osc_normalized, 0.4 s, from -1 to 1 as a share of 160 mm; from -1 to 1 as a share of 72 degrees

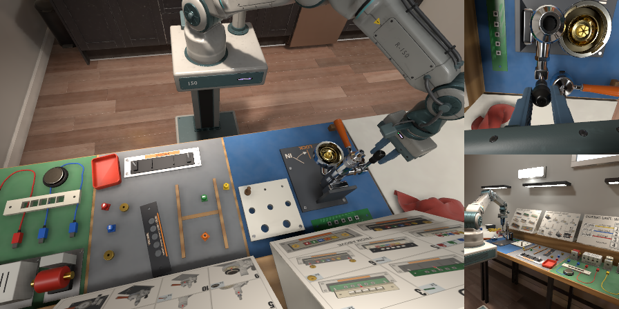R 604 408 200, -1 1 -100, -98 -19 1, 23. Base. Camera 826 -71 707, -48 14 -87, 18 98 6

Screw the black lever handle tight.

[0.000, -0.001, -0.001, -0.007, 0.004, -0.645, 0.72, 0.000, 0.000, 0.000]
